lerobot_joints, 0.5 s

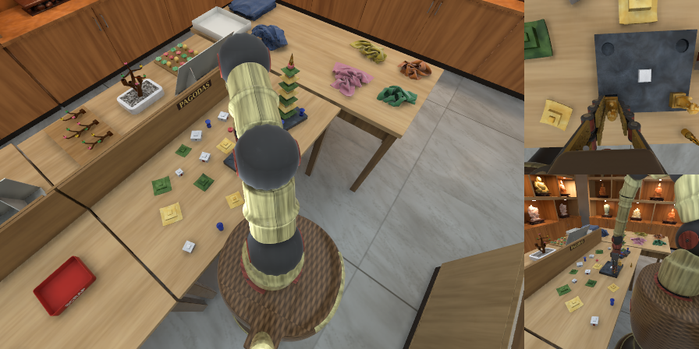R joints 53 28 45 92 1 15 -41, 321 -382 841, 0 1 -100, -22 -98 -1, 25. Torso joints 353. Base. Camera 5 125 1828, 21 -45 -87, -90 -43 0
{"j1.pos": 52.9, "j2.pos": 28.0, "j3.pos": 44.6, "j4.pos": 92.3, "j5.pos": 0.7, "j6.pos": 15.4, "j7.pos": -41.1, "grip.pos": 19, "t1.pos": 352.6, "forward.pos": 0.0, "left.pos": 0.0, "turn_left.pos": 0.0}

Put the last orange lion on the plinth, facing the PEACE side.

{"j1.pos": 52.7, "j2.pos": 29.3, "j3.pos": 44.8, "j4.pos": 91.3, "j5.pos": 0.8, "j6.pos": 14.8, "j7.pos": -41.0, "grip.pos": 12, "t1.pos": 352.6, "forward.pos": 0.0, "left.pos": 0.0, "turn_left.pos": 0.0}
